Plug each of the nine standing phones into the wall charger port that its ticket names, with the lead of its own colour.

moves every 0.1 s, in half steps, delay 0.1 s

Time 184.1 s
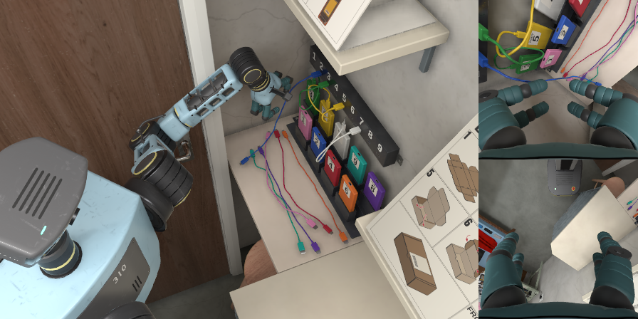C554 R468671278500600499549501587112t519434631i519566631m481566631r481434631e408639237 L509746475536588531435547441025t519521609i519479609m481479609r481521609e427732431

L469562468552594527500e440530440
L469566471550592533500e449526444
L471568475549592538500e455522446
L471570479549590542500e465520453
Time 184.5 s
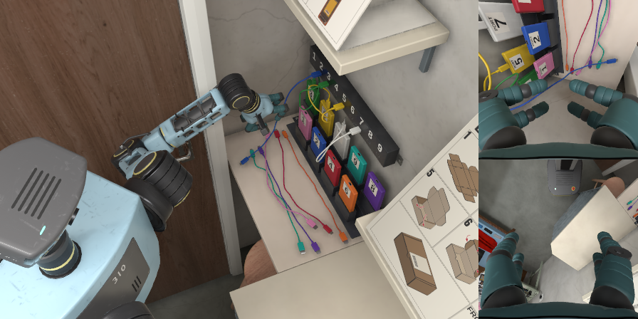C554 R468671278500600499549501587112t519434631i519566631m481566631r481434631e408639237 L505755471539585536412545489025t519521609i519479609m481479609r481521609e419736424

L470572483545590547500e471512462
L468574489540588554500e480508473
L469576495535588557500e492506484
L470578501527588561500e500500500
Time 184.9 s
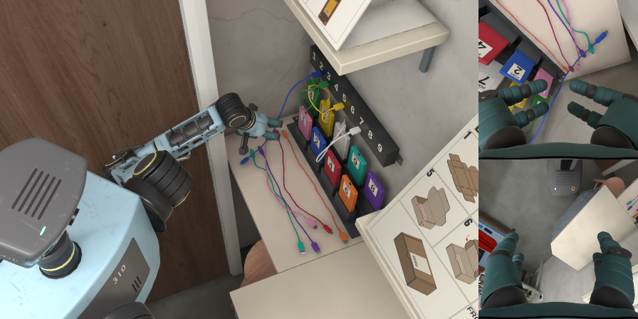C554 R468671278500600500549500587112t519434631i519566631m481566631r481434631e408639237 L500767469535585538411517543025t519521609i519479609m481479609r481521609e414738417

L471580506521586564500e511498513
L471582513513586568500e522492528
L472586519504582570500e536492538
L473594527492570570500e554486556
